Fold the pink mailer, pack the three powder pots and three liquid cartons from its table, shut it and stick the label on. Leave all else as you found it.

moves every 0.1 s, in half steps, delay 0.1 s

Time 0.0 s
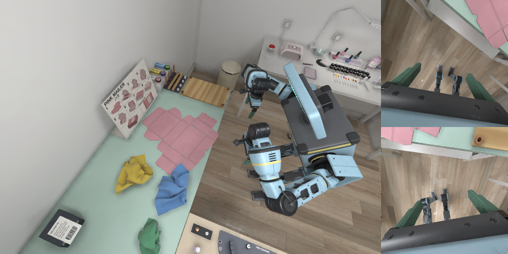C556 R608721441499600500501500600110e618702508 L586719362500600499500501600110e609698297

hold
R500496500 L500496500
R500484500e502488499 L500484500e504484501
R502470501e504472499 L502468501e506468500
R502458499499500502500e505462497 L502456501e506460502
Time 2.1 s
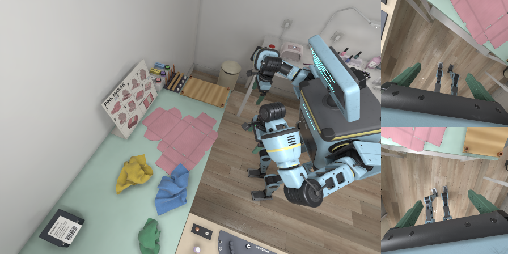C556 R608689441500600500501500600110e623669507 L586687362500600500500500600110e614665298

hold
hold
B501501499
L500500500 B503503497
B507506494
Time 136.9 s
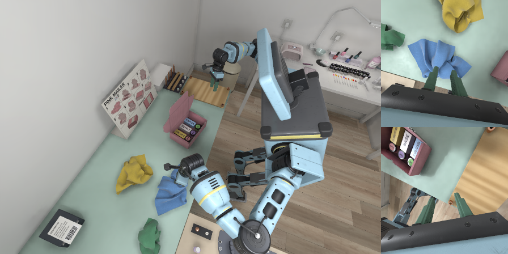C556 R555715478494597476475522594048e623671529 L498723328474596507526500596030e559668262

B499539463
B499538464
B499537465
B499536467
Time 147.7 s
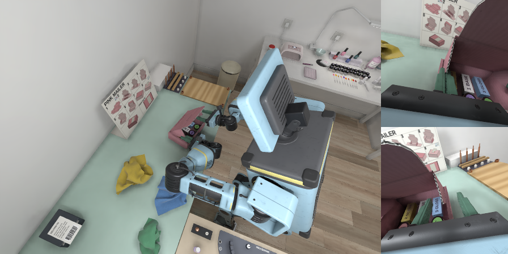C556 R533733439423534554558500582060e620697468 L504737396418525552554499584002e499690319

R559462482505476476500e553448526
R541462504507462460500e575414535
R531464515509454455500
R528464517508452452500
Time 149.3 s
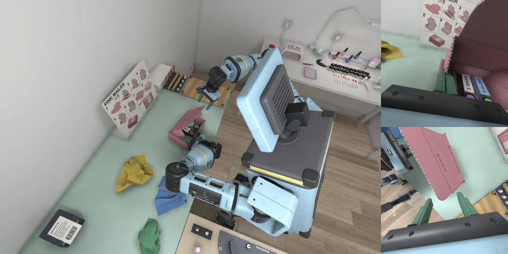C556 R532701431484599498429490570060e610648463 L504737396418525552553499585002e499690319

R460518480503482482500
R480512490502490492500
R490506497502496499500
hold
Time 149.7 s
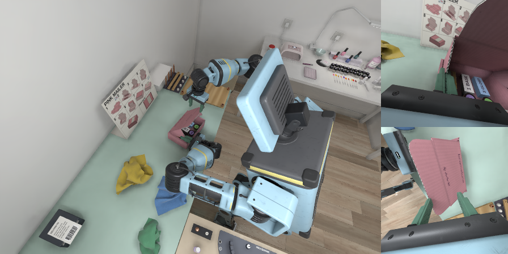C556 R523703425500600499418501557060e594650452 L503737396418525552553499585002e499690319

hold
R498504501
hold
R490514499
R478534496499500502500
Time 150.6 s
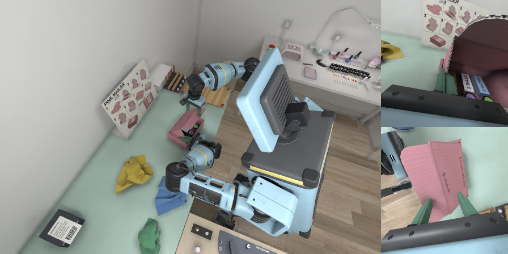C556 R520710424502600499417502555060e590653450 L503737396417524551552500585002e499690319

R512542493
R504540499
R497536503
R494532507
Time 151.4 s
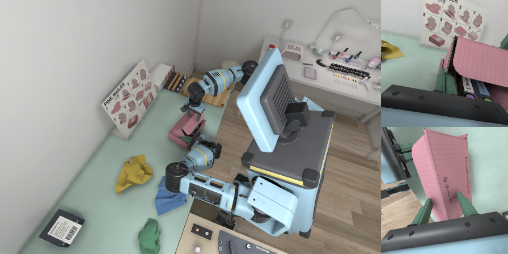C556 R521721423501600499417501555060e590658452 L504737396418525552553499585002e499690319

R493514508515502521460
R488520513526502539460e525478516
R485514514533500549460e530472517
R486508513533500549490
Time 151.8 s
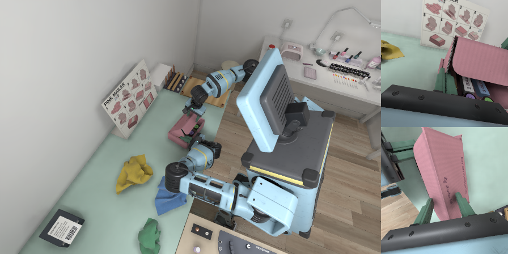C556 R519723424487599509418484555048e593656454 L503737396418525551553499585002e499690319

R492506506520500531490
R494500505505500512475
hold
R503506497
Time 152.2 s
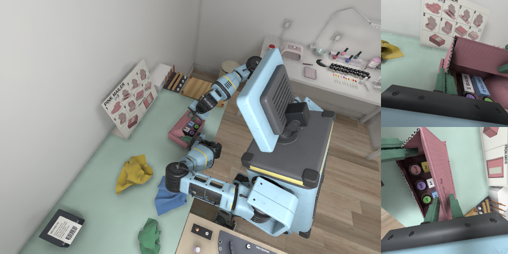C556 R517723426464590524425457550017e596653455 L504737396418526552553499585002e499690319

hold
hold
R510508495487500480530 L498498499500498500528
R515506490477500464500 L503498497
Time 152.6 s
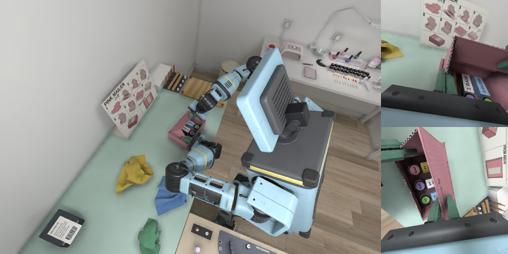C556 R517723426465591523425458551016e596654455 L504737396418525552554499584002e499690319

R513502491477500466500 L526492483
R508500494481500478500 L551486467e505504510
R506502495491500489497 L554484466
R506504495499500498500 L541488473
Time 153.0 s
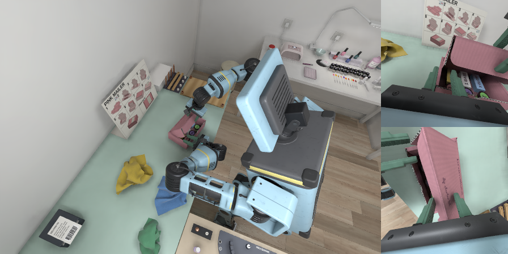C556 R519723424485598509419482555045e593656454 L511734391418525552553499585030e500691319

R505504497502500501500 L536492477
R505506497503500503500 L534490477e507560477
R510518495510500515500 L502488465488502507500e493552446
R517532491521500529500 L461488447473504515500
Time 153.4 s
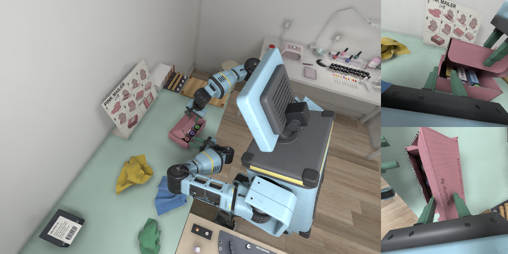C556 R520724424483598512419479555043e593656454 L519732386418526551553500585030e501697319

R518538489525500536504e512494508 L442484443466508517500
R515538490523500536500e502498501 L440488443464508517500
R512532493519500528500e494512498 L440488443463508518500
R508526494515500521496e494514500 L440486443463506518500
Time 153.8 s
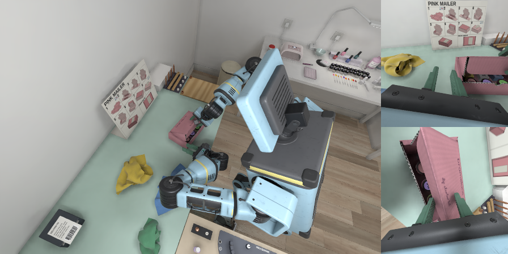C556 R523732421458587528428450549048e596655456 L507729373418529549556528578030e495691304

R505518497509500513500 L440486443464506517500
R503512497504500507500 L442486443466506515500e491444422
L461490462478504510500e496460449
L485496487491502504500
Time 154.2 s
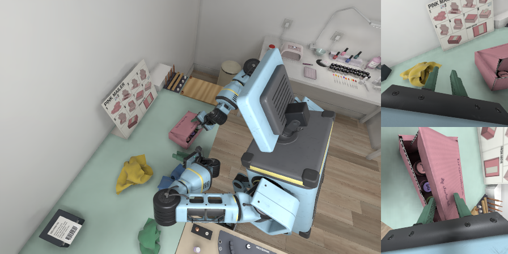C556 R524735421451580534434440545044e594658455 L494726361416531545555553565030e492678287

L498500499
hold
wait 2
R519504491485500475532 L466502461490502505500e507514421
R535506481470500454500 L432502420480504511500e523524342
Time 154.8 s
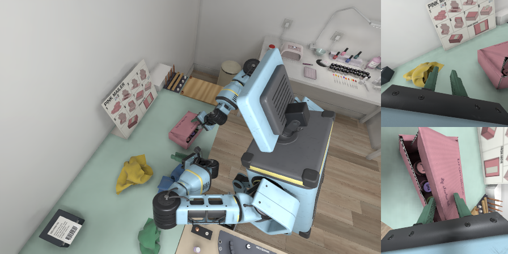C556 R524735421451580533434440545044e594658455 L494726360417531545555555563030e492676285

R527506479472500461500 L417500399478504512500e542512321
R515508486481498473500 L419498401478506512500e560502336
R510512495482500476500 L420498404476506512500
R507516496483500474500 L418500403476504512500
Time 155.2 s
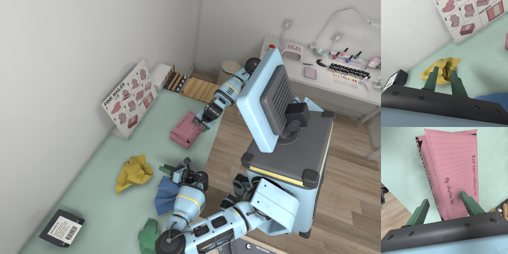C556 R529736417474595517421469553077e596657456 L478726341415532543552568551030e500679250

R507518498483500474500 L418500403478504512500
R505518497485500475500 L420500404478506512500
R502518499488500478500 L420498404476506512500
R502520501489500482500 L420500404476504512500
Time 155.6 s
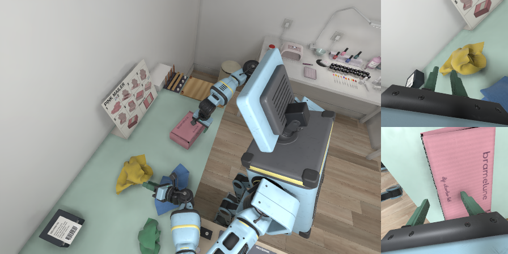C556 R531739416492600505417491556076e594661456 L460726319414532540547581536030e518678227

R500518500 L420500404476504512500
R500514500 L420500404476504512500
R502514501 L418500403478504512500e535506479
L417500405478506510500
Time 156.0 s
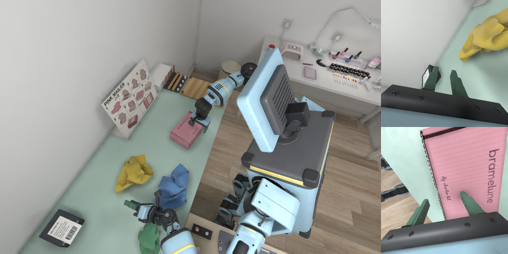C556 R531741416499600500417499556076e593664455 L443726297413532537541590518030e529677218

L417500405476504510500
L417502405476504512500
L416502411478504512500
L416504423480504511500
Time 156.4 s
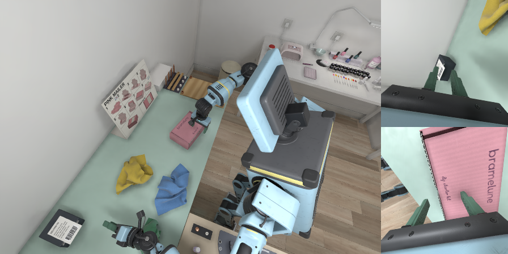C556 R531741416498600501417498556076e593664455 L426726276412532535534594500030e532678216

L424512461488502507500
L432516497
L442516514498500501500
L463514512
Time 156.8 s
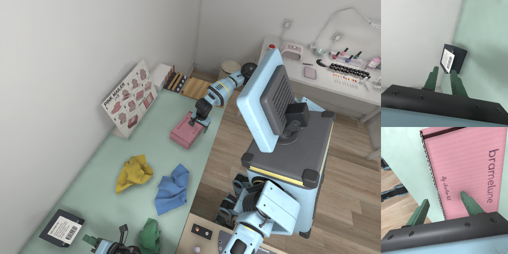C556 R531741416498600501417498556076e593664455 L410728266411531533529595490030e523678222

L484510506
hold
hold
hold
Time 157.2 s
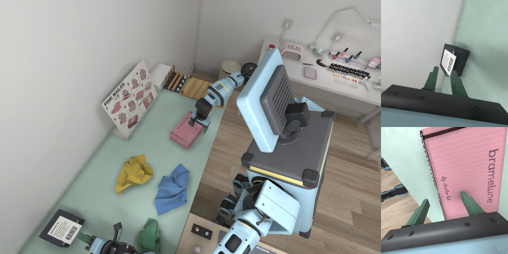C556 R531741416498600501417498556076e593664455 L405730267411531533529595489030e518677227

hold
hold
L498502501
hold
hold
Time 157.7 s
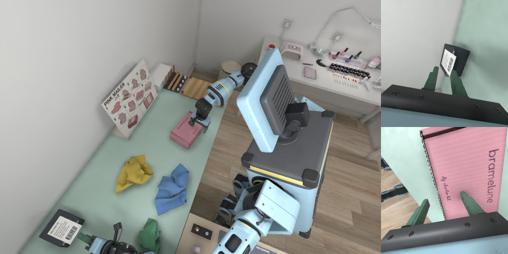C556 R531741416498600501417498556076e593664455 L405730267411531533529595489030e518677227

R500508500 L496506501
R499476504 L476528503500498500500
R492438506 L456550508
R470424518e496460491 L445552515
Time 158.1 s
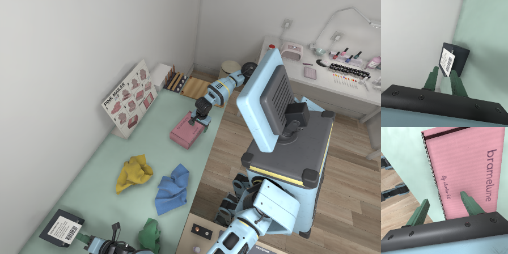C556 R531737417499600500417499556076e593663455 L401734267410530532528595489030e516677229

R449434531 L444540519501500498500e451532569
R436448542 L458524515
R430456546 L477514506
R431460544 L491502504
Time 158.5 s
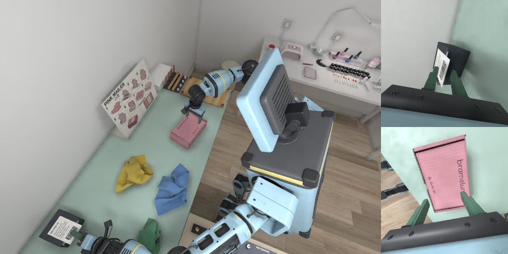C556 R519723424500600500417500556076e590657452 L391741270411531533529595489030e505682243

R436464540500500500500 L498500501
R457476527
R480490513
hold
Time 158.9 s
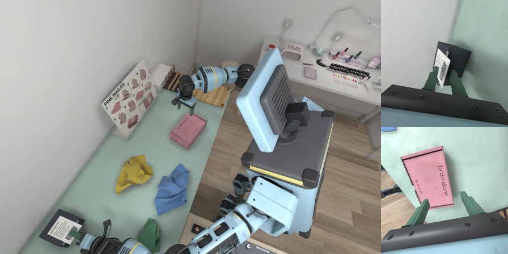C556 R508717431500600499417501556076e583659445 L391741271411531532529595489030e505683244

hold
R500500500
hold
hold
L496500501
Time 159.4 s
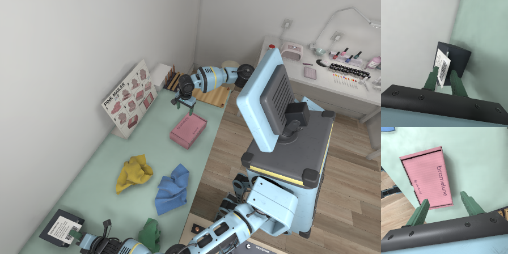C556 R508716431500600500417500556076e583659444 L391741271411531532529595489030e504683244

L491500504
hold
hold
hold
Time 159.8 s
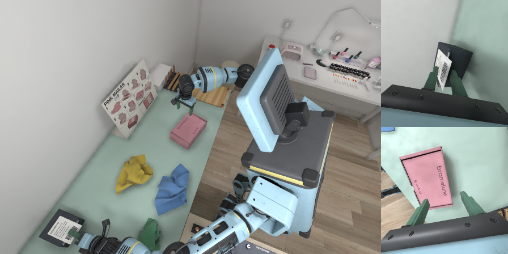C556 R508716431500600500417500556076e583659444 L389741271411531532529595489030e504683246

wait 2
R500500500500500500460 L500500500500500500470
R500500500500500500460
R500500500500500500460
R500500500500500500460
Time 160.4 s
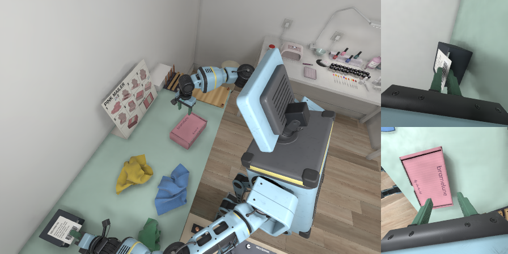C556 R508716431500600500417500556052e583659444 L390741271411531532529595489006e504683245

R500502500500500500460
R498502499501500498469 L500512500
hold
R498500499500500500500
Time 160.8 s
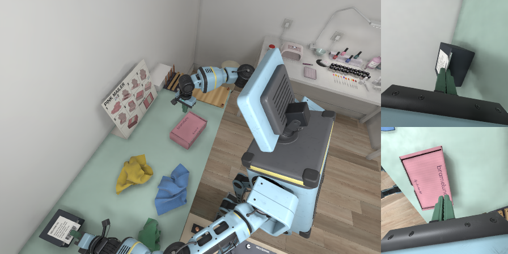C556 R508716431500600500417500556000e583659444 L389739271410529533527596490000e504683245

L505502497
L516482494
L538460484
L560446474
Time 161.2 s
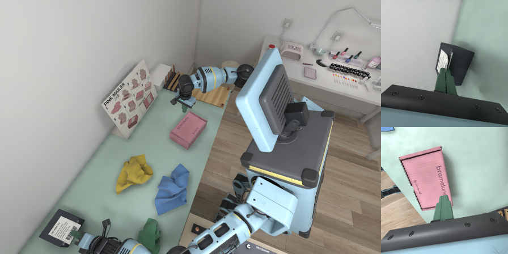C556 R507717431500600500417500556000e583659444 L391737270410531532529595489000e505682243

L574452476500500500500
L575466485
L573476494
L574480511500502500500
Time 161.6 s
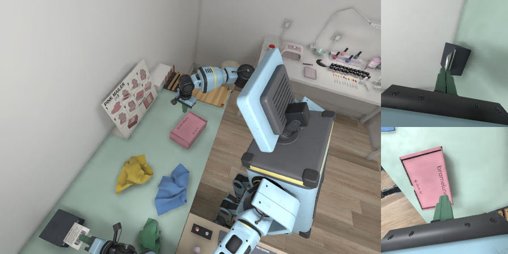C556 R508716431500600500417500556000e583659444 L407728266410531532529595490000e519677226

L579486544500504500500
L582492570500504500500
L580496590499504502500
L581498601499506502500
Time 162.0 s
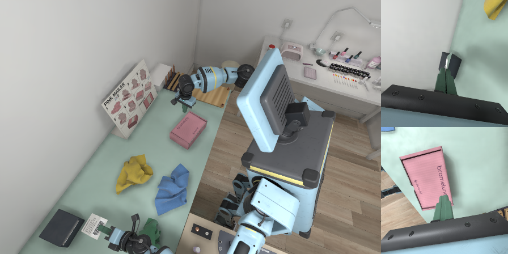C556 R508716431500600500417500556000e583659444 L424726277411531534529595489000e529677218

L581500607
L581500607502504501500
L582500605502506501500
L580500605501506502500
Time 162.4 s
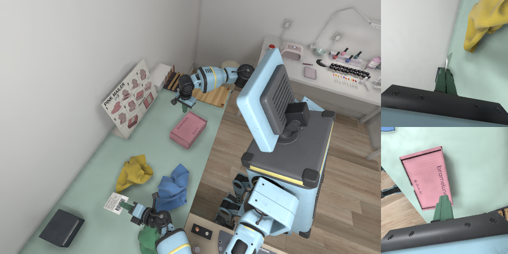C556 R508716431500600500417500556000e583659444 L441725301412530537527596489000e527677220

L580500605501504502500
L581500607500504500500
L582500605500506500500
L582500605e431520586
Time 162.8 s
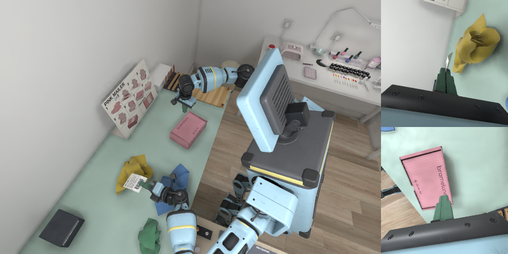C556 R508716431500600500417500556000e583659444 L459725324413528540526596488000e516679229

L580500605501504502500e430522604
L579498607501504502500e435528614
L580500605499504502500e445532630
L582500605500504500500e457534640
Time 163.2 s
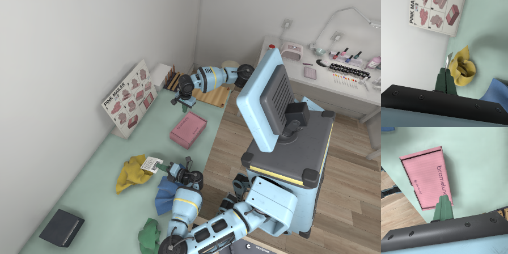C556 R508716431500600500417500556000e583659444 L476725347414527544524596488000e501685251

L582500605500504500500e472536646
L582500605499504502500e486536648
L582500605501506502500e501536644
Re501494498 L582498605e515532640
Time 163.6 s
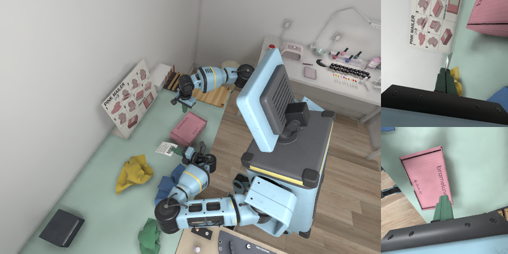C556 R508716431500600500417500556000e583659444 L493725371415526546523597487000e494692282

L582498605500504500500e527528635
L582498605500506500500e541524631
L582500605499506502500e549522623
L580500605501504502500e559518613
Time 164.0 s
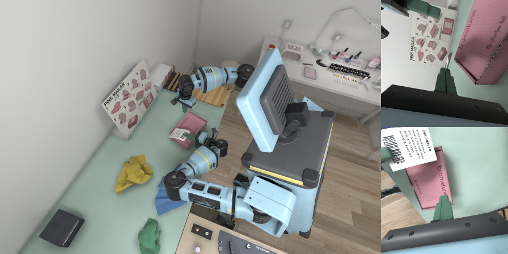C556 R508717431500600500417500556000e583658444 L511725394417525549522597487000e499699312

L570506596502504501500e558514594
L554508578
L530506546500504500500
L511502518
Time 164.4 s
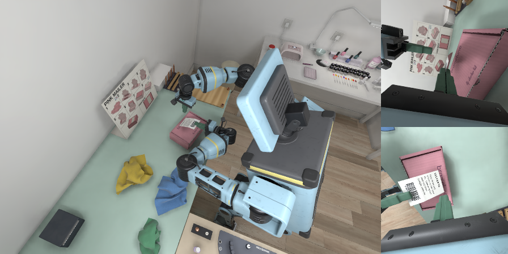C556 R508717431500600500417500556000e583658444 L524726414417524551521597487000e511702334

L501502504
hold
hold
hold
R509524496 L504514514500502500500
